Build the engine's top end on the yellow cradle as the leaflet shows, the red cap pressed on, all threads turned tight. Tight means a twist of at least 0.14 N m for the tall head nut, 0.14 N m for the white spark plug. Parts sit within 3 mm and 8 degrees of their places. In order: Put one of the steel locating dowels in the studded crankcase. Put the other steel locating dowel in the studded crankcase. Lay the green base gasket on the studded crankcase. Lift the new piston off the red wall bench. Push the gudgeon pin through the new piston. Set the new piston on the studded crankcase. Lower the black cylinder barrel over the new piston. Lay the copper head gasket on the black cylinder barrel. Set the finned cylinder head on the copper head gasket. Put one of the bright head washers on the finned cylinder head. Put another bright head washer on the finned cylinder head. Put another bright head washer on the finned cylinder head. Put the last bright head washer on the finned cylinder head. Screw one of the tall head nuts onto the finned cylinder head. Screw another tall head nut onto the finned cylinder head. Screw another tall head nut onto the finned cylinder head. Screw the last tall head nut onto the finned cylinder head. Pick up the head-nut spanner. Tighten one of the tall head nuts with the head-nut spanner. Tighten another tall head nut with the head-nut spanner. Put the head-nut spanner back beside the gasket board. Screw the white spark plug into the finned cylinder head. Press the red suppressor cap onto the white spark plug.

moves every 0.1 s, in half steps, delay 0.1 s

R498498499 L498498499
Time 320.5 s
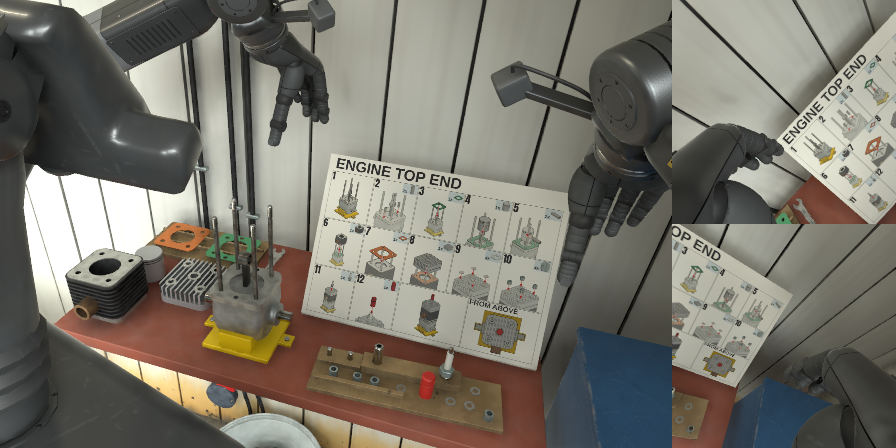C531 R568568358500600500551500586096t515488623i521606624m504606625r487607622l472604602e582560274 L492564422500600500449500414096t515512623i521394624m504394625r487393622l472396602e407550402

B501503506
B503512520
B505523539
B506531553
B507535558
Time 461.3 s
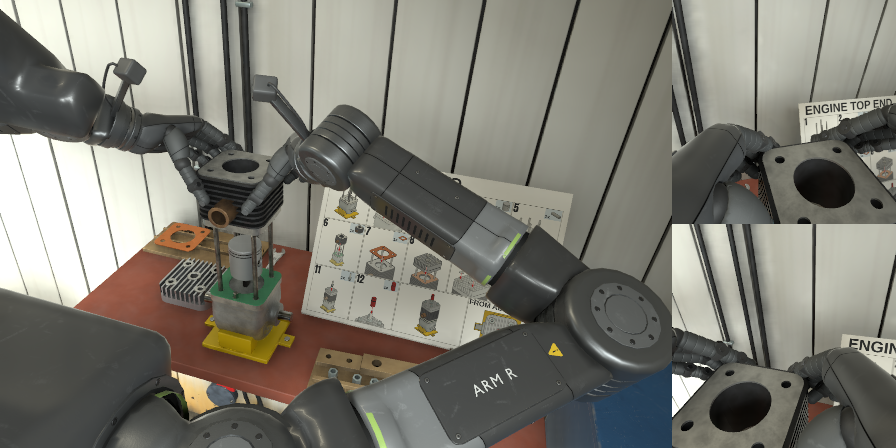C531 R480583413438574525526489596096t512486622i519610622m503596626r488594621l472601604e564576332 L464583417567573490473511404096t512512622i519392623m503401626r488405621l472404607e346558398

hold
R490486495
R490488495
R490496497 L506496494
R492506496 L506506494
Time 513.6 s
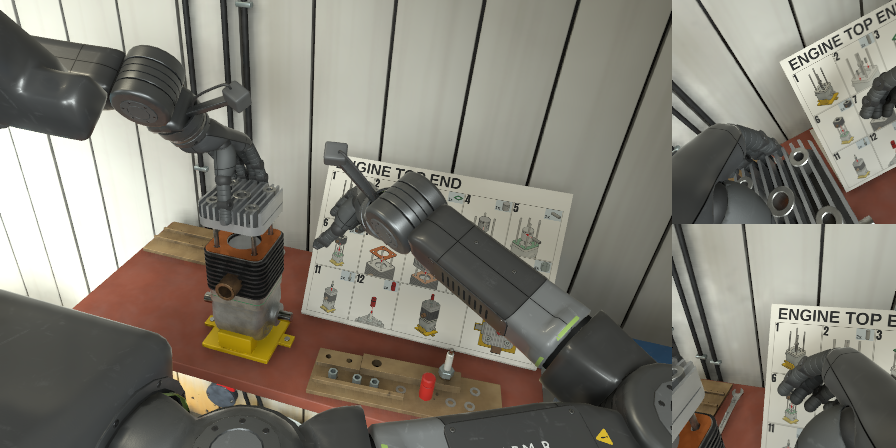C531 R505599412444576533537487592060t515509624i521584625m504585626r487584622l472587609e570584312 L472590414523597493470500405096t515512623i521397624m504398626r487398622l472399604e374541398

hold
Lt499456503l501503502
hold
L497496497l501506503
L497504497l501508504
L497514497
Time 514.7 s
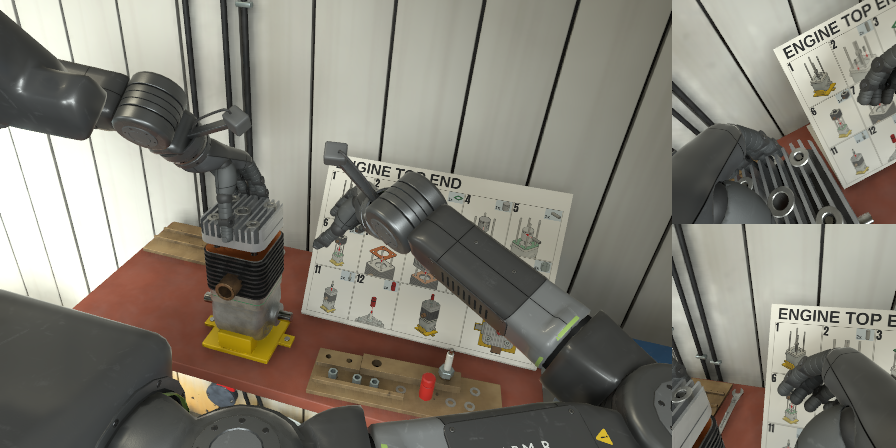C531 R505599412444576533537487592060t515509624i521584625m504585626r487584622l472587609e570584312 L472598414523597493470500405096t515512623i521397624m504398626r487398622l471399604e374544400

L497512497e503506503
Le503502501
hold
hold
L497500499t499467504i500515503m500512500r501506501l501504502
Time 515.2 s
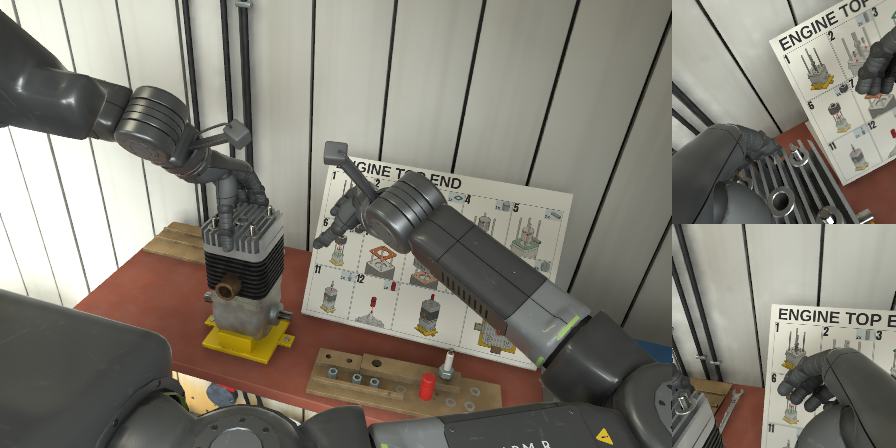C531 R505599412444576533537487592060t515509624i521584625m504585626r487584622l472587609e570584312 L472601414523597493469501405096t516512623i521397624m504398626r487398622l471399604e374545401

Lt499489503i500505502m500504501r500502500l500501501
Lt500501500i500499500m500499500r500499500l500499500
Li500499500m500499500r500499500
Lt500500499m500498500r500498500l500499499
Lt499502499i500499500m500498499r500497500
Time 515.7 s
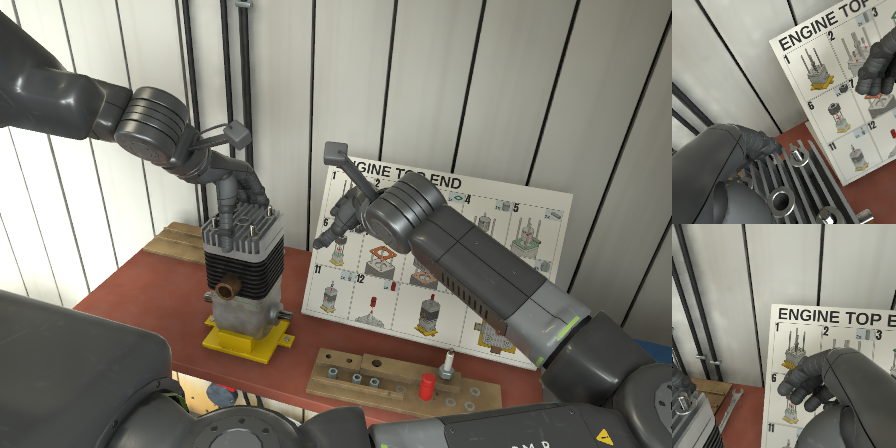C531 R505599412444576533537487592060t515509624i521584625m504585626r487584622l472587609e570584312 L472602414523597493470501405096t516515622i521393624m504396626r487397622l472398604e374545401

Lt499504497i500496498m500494497r500493498l500494497
Lt499509495i500487493m500490495r500489495l500489493
Lt500506496i500487492m500491495
Lt500502499i500488491
L497496499i500495496
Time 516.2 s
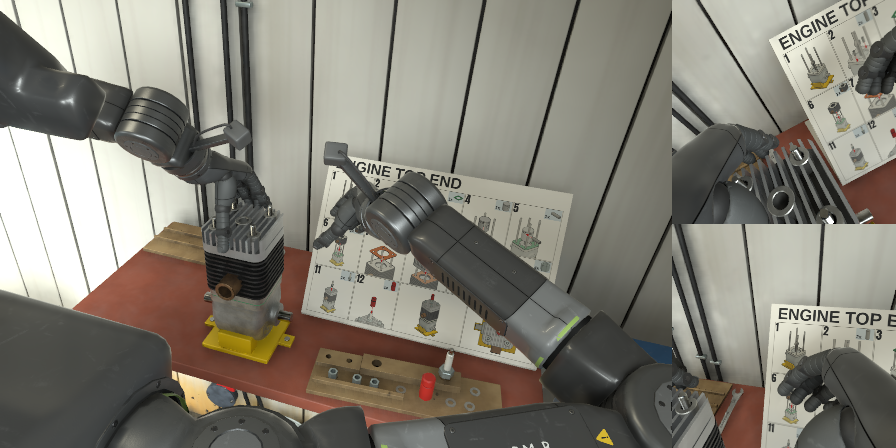C531 R505599412444576533537487592060t515509624i521584625m504585626r487584622l472587609e570584312 L472602414523597493470500405096t515523617i521381618m504386620r487385617l472388596e374545401

L497488499t502500500i500503500r501499499
L497476499t502500500i500505503m500499500
L497452499t500500499
L497434499t498499500
L497436499e497474484
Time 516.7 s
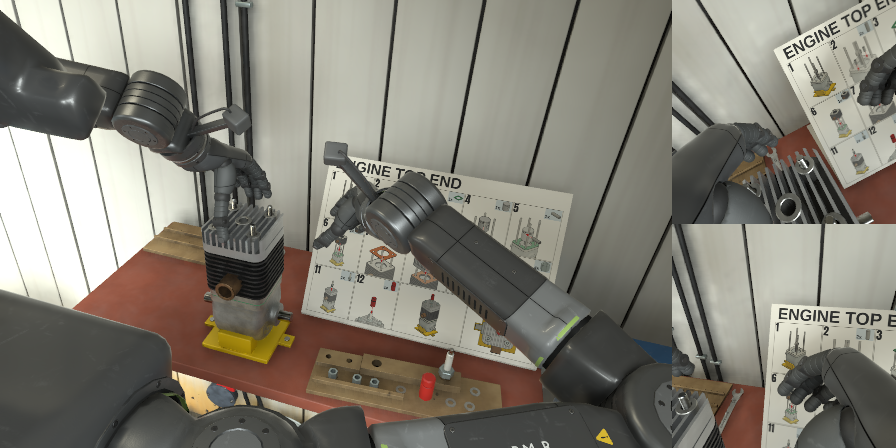C531 R504599412444576533537487592060t515509624i521584625m504585626r487584622l472587609e570584312 L472595414523597493470500405096t517522618i521384619m504384620r488384616l472387596e374543400

L497450497
L499470496
hold
hold
hold
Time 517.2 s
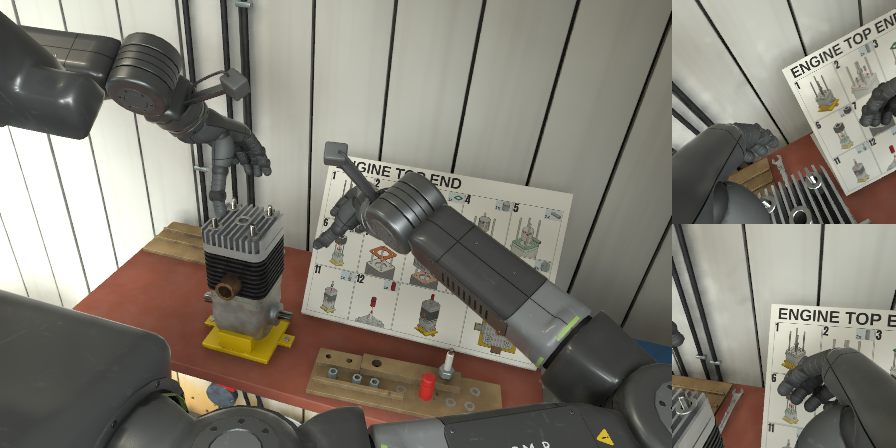C531 R505599412444576533537487592060t515509624i521584625m504585626r487584622l472587609e570584312 L472587414523597493470500405096t515521618i521385619m504384620r488384616l472387596e373539397

hold
Rt500497501i499503501m500495498r500499500
Rt500491501i497510501m500481489r500485495l501493501
Rt500484500i495516499m501463470r501464479l503472495
Rt500483498i495516497m502466456r502459455l507453473
Rt501487498i497511498m502481462r503474452l505463457
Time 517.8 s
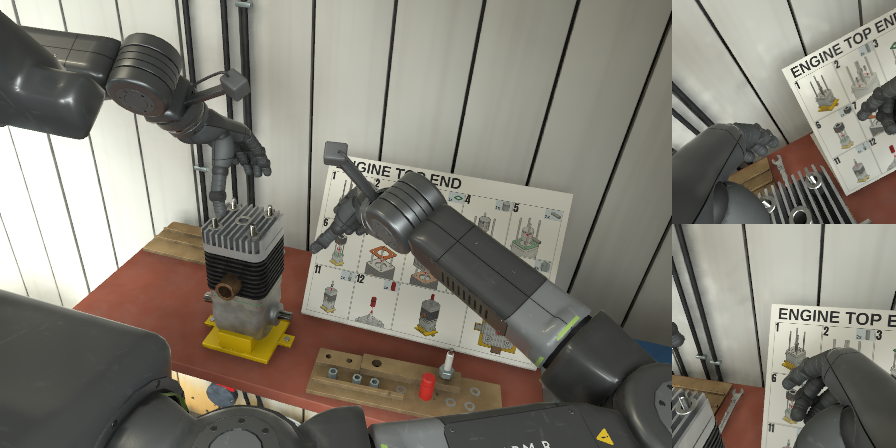C531 R504599412444576533537487592064t515497625i517598626m505554605r488557608l475566608e570584312 L472587414523597493470500405096t515521618i521385619m504384620r488384616l472387596e373539397

Rm501495479r502491471l503483459
Rl500499479
Rr500500498l500500494
Rr500501496l500501496
Li500501500m500501500
Rr500500498l501500498 Lt500498501i498503501m500512502r500507502l500501500
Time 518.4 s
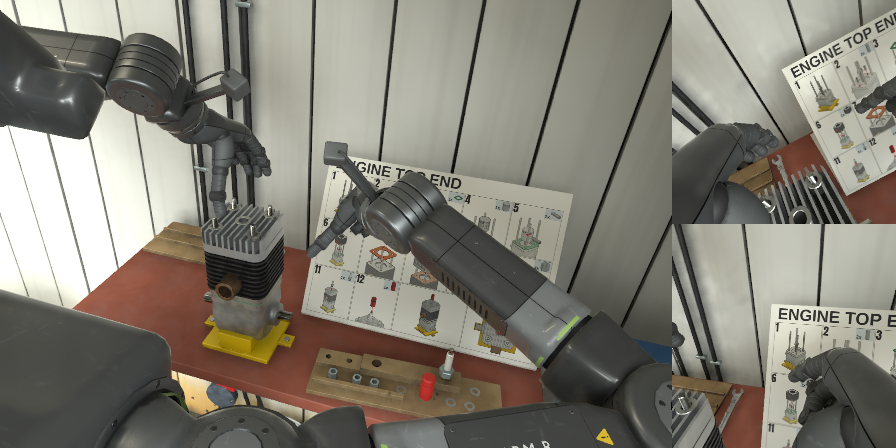C531 R505599412444576533537487592072t516487623i516606624m506543575r490540567l478539561e570584312 L472587414523597493470500405096t515521618i521385619m504384620r488384616l472387596e373539397

Rl500500499 Lt500495503i496506503m501549492r500538502l501518509
Lt500491505i495507504m502566468r501568479l505554505
Lt500492504i496507503m502551458r502564453l507569479
Lt500495502i498505502m502523468r501534453l505551456
Lr501508474l503520463
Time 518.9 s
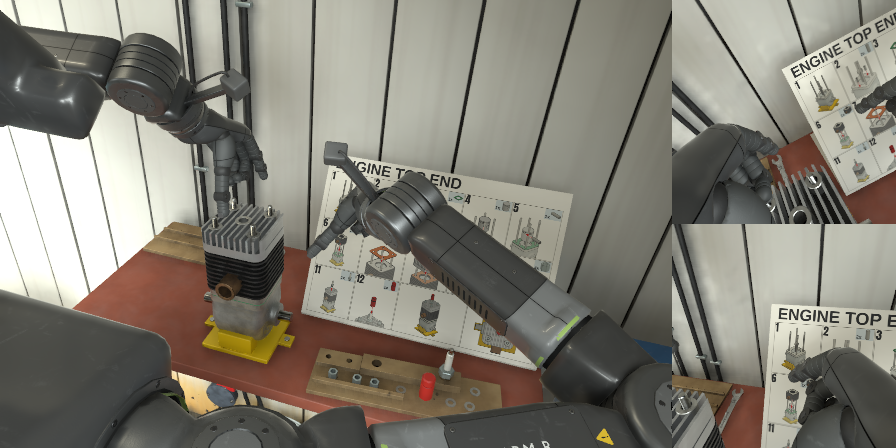C531 R505599412444576533537487592072t516487623i516606624m506543575r490540566l478539560e570584312 L472587414523597493470500405078t515514622i516392623m505450592r489452596l476442601e373539397

Lm500502493r501501494l501502483
Lm500501494r501500498
Lr500500498l501500498
Ll500500498
Lr500500498l500500498
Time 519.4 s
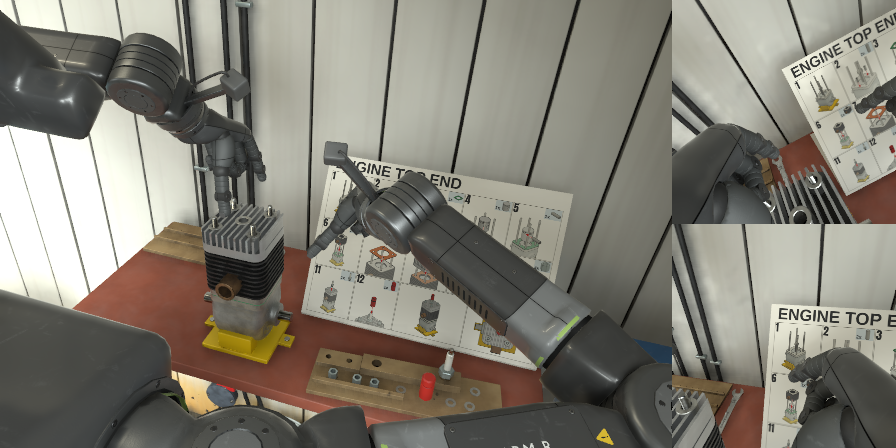C531 R505599412444576533537487592072t516487623i516606624m506543575r490540566l478539560e570584312 L472587414523597493470500405071t515512623i515395624m506456574r490460569l479462563e373539397

Lr500500498l500500498
Lr500500498
R501498497499498498500t499506502i499489502 L492498501502504499500t500489502i500511502
R509502495501494496500t499511502i499484501 L484500501504510499500t501485501i500517499
R519506489501486491500t500511501 L472500504508518497500t500484497i500516496
R532512483502478487500t500511500i500496500 L461502505511528496500t500488492i500512489
R544514480503472484500t500503501i501495501m500500499 L452502508513534494500t501488484i501511484
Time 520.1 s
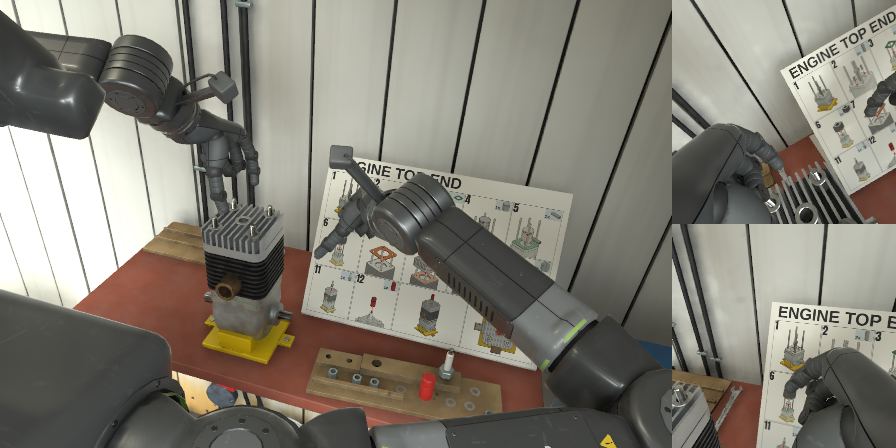C531 R507600410445578531531485594055t515497625i515591625m506543575r490540566l478539560e571584310 L469587415524597494463503407048t515497624i515412623m506456574r490460566l479462560e369541398

R550518479502470482500t500517501i501480499m500500497r500501498l501500498 L448504509513536494500t501491486i501511488
R549518477502468480500t500502499i500499499m500500499r500501500l501500500 L450504509513536495500t501489490i501510494
R551518476503466478500t500497499m500500501 L450506509513536495500t500494498i499500500l500499499e428540487
R551518476503466478500t500494498r500500501 L450506509515536495500t500489497i501508497m500500498r500500498l500499498e428540483
R551520476504466480500t499498499 L450504509514536493500t500497499i500504499m500500501r500500499l500500499
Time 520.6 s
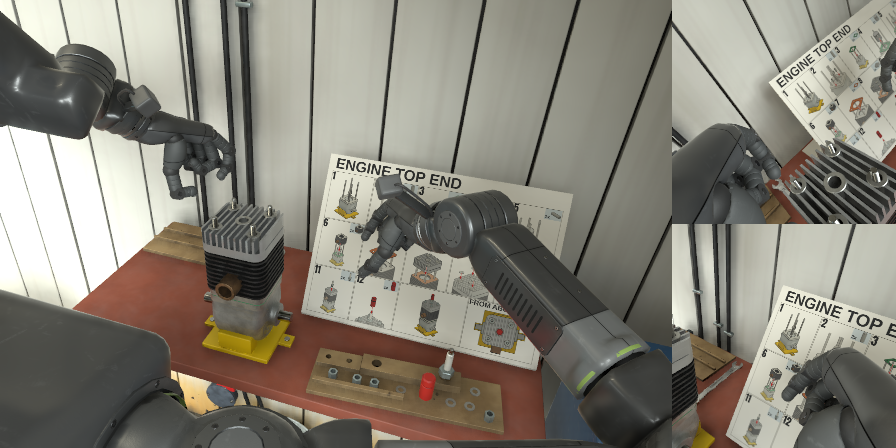C531 R522606404453586517499480598046t515504625i515587625m506543574r490541566l479539559e572585299 L456589418527596498434517427024t516480607i516426608m506456574r490460566l479461560e345554396

R549518477502466480500 L449504507513536494500m500500501
R550520474501466478500i500501500 L448506509513536495500t501501500i500500501m500500501r500500501l500500501
R549518477503466478500t501500500 L450504509515536495500i500501500
R551520476504468480500 L450504509515538495500t501491498i502510497m500500498r500499499l500500499
R550520474502468480500 L450504509513538495500t500499500i500499500m500500499r500499500l501500500
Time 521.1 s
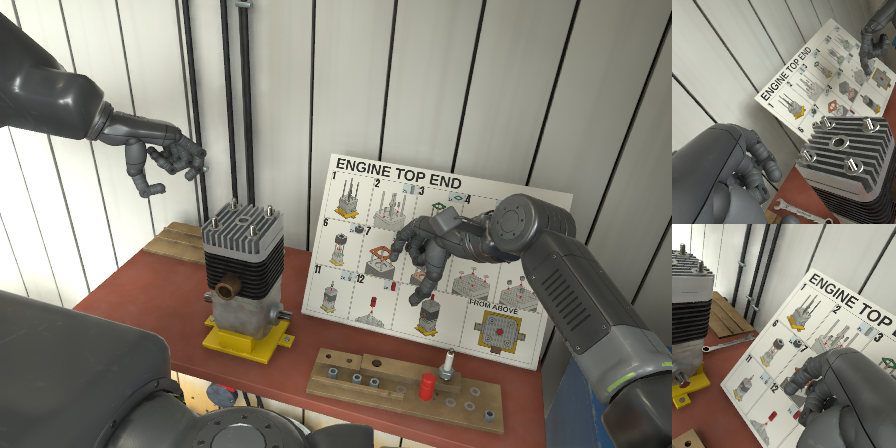C531 R536612398465594506467481592047t515504624i515589624m506544574r490541566l479539560e572586297 L443590420532595501416529454018t517477606i517431607m506456574r490460566l478461560e331566390

R552520473501466478500 L448504509513538495500m500500501
R549518477503466478500 L450504509515536495500i499495502m500500501r500500501l500500501
R549520477504468480500 L452506508515536495500
R548520475502468480500 L458506508511532496500
R550520474502468480500 L468502505509524497500
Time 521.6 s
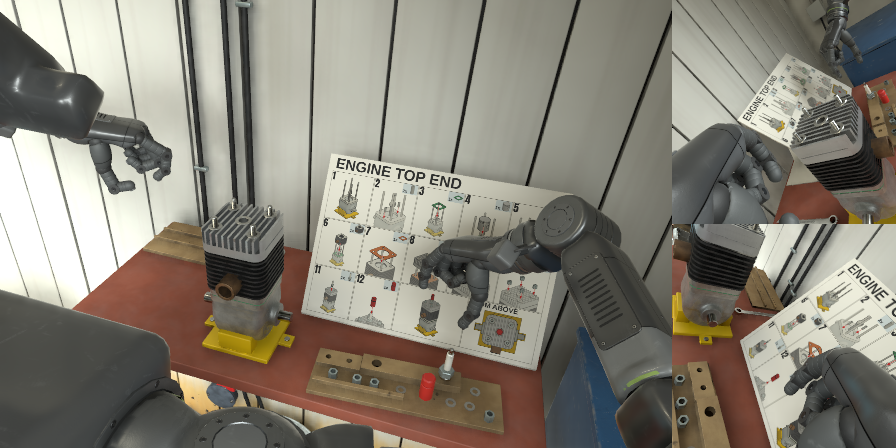C531 R549618392480598501441487580048t515504624i515589624m506544574r490540566l479539560e572587298 L432592423536593501408536485017t517476606i517431608m506457574r490459566l479461560e325574386

R548518475502468480500e500494506 L480500503506516498500
R547518475502470480500
R539514478502474482500
R526510484500482489500
R514504491500490494500
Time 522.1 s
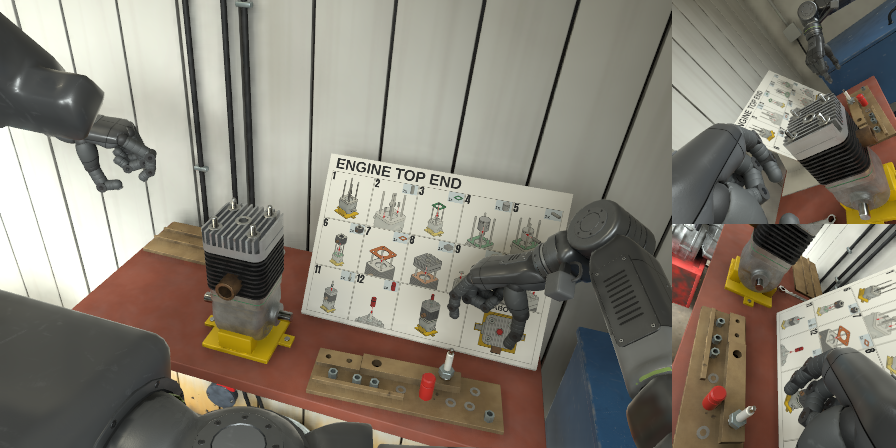C531 R562623385498600500419498559048t515504624i515589624m506544574r490540566l479539560e572587299 L428592424538593500407538498017t517476606i517431608m506457574r490459566l478461560e324577386

hold
hold
hold
R499504498500510500500t500503496i500495492 L497498499
R500512500500520500500t500508489i501489483
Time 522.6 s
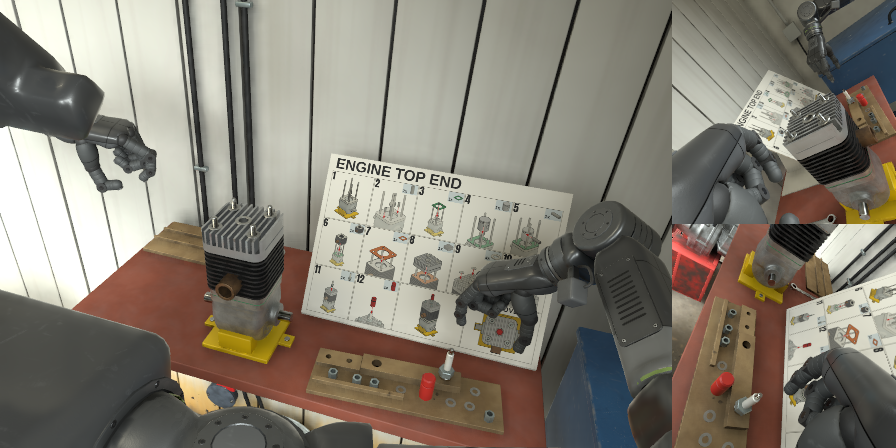C531 R564624385500600500418500557047t515504624i515589624m506544574r490540566l479539560e572587300 L428592424538593500407538498017t517476606i517431608m506457574r490459566l478461560e324577386

R501520497500530500500t500511484i501489485
R499524498502536499500t501510486i502491491
R499526498502540499500t501511492i501490498
R499526498500538500500t501510497
R499526498500538500500t501510500
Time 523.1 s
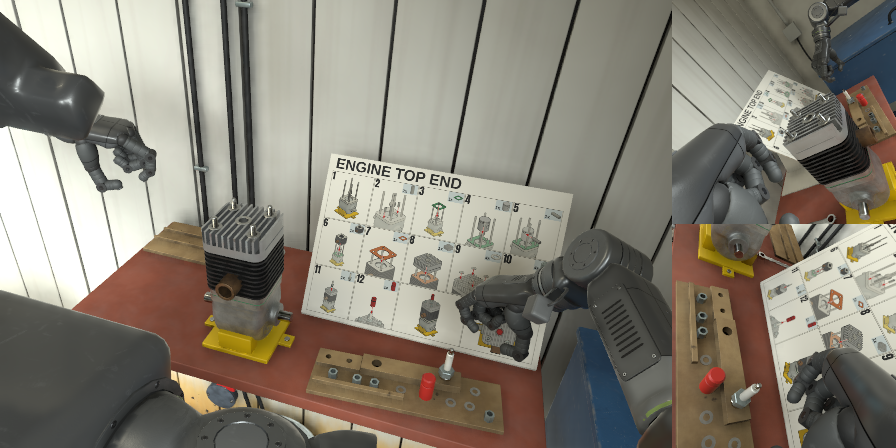C531 R564630385500600500439500579022t517520606i517571608m506544574r490540566l479539560e572587292 L428592424538593500407538498017t517476606i517431608m506457574r490459566l478461560e324577386

R499526498500540500500t500503500i500498499
R499526498500538500500t500504498i502491496m500500498r500500498l500500498
R501526497502538499500t500497500i501497500m500500499r499500500l500499500
R501526497502538499500t501501500i500499501m500500501
R499524498499538498500t500505499i500496500m501500500r499500500l500500501
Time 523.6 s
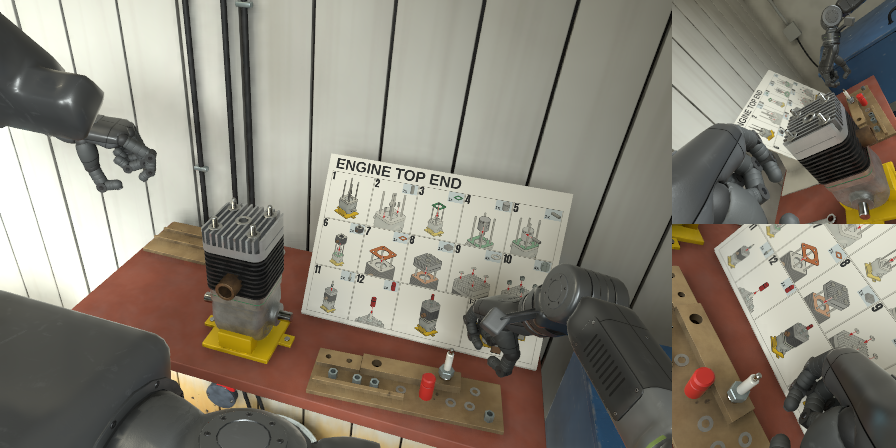C531 R565638385500600500470500595012t517526606i518564606m506543573r490540565l479539559e571586286 L428593424538593500407538498017t517476606i517431608m506457574r490459566l478461560e324577386

R499526498500538500500t501514495i502488494m500500497r500500497l500501498
R499526498500540500500t500501500i500501500m500500501r501500500l500501500
R499526498500540500500t500496502i499506503m500500502l500500501
R500526500500540500500m500500502r500500502
R500524500502538499500
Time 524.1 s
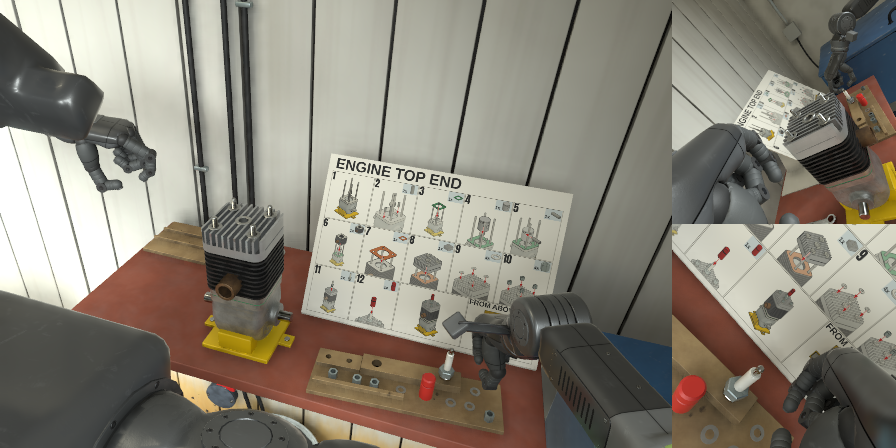C531 R565646385500600500508500600010t517529606i518564608m507543574r490540566l478539560e571587283 L428592424538593500407538498017t517476606i517431608m506457574r490459566l478461560e324577386

R499526498500538500500
R499522498500534500500
R499516498500528500500
R499508498
hold
